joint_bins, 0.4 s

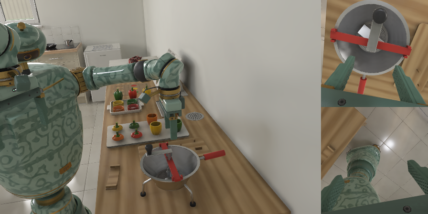R joints 136 51 -86 114 -107 142 -165, 345 -225 1254, 0 0 -100, 0 -100 0, 110. L joints 105 18 -79 67 141 -133 -43, 568 115 1120, -1 0 -100, -62 79 0, 67. Torso joints 329. Base. Camera 880 -531 1521, -43 81 -40, 89 45 -6

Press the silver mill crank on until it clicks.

128 128 128 128 128 128 128 255 148 131 123 113 151 110 126 165 128 128 128 128
